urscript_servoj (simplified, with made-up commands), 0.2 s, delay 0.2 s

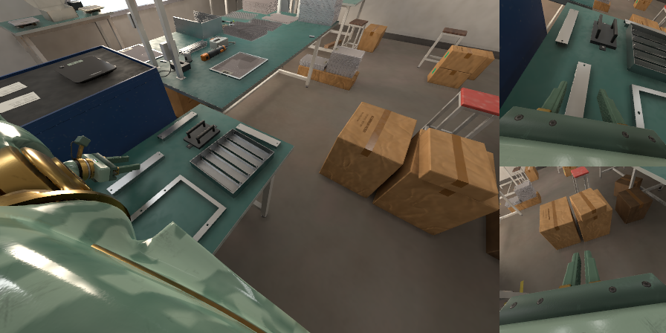R joints 41 68 -41 131 48 -87 -87, 527 -336 228, 80 -13 -58, -16 -99 0, 9. L joints 6 104 -89 94 -77 -66 30, 234 634 68, 80 2 -60, 3 -100 1, 56. Torso joints 295. Base. Head 35 52. Camera 144 43 574, 50 35 -79, 57 -82 0
right: servoj([0.7218, 1.1822, -0.7113, 2.2910, 0.8403, -1.5140, -1.5249])
right: rq_move(234)
left: servoj([0.0964, 1.8167, -1.5546, 1.6442, -1.3486, -1.1451, 0.5287])
left: rq_move(124)
set_torso([0.295])
set_base([0.000, 0.000, 0.0000])
set_head([0.6101, 0.9072])

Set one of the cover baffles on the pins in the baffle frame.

right: servoj([0.7220, 1.1817, -0.7115, 2.2910, 0.8403, -1.5154, -1.5243])
right: rq_move(233)
left: servoj([0.0901, 1.7934, -1.5612, 1.6050, -1.3679, -1.1638, 0.5475])
set_base([0.000, 0.000, -0.0003])
